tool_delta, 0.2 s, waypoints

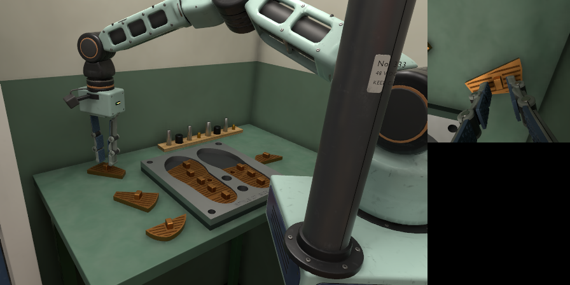R -265 382 770, 0 100 0, -93 0 37, 28. Base. Camera 1284, 2 39 92, 100 -5 0

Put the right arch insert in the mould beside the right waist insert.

R500500516500500501500 B500500500
